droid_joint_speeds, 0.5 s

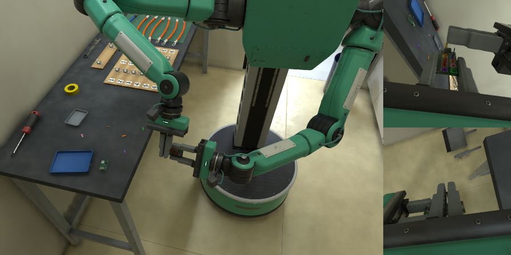R joints -51 111 35 130 -123 60 82, 521 -375 986, 48 -10 -87, -22 -98 -1, 4. L joints 38 -11 -54 68 -74 48 -17, 495 -349 962, -21 -98 -1, -49 10 87, 29. Torso joints 661. Camera 1005 -245 1679, -65 -7 -76, -10 99 0

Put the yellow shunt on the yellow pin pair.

[0.00, -0.02, -0.01, 0.02, -0.03, 0.01, 0.01, 0.95, 0.00, 0.00, 0.00, 0.00, 0.00, 0.00, 0.00, 1.00, 0.000]
